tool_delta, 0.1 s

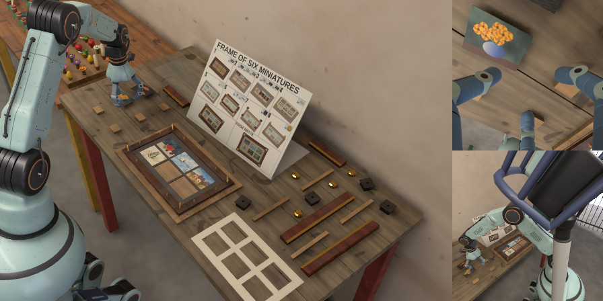R -352 1010 1337, 0 100 0, 68 0 -73, 68, tips 0 -42 147, 37 21 146, -36 21 147. Base. Camera 1075, 1 69 72, 100 -1 0

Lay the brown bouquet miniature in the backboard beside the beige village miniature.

R513454499501500498501t500500500i500500500m500500500 B500500500
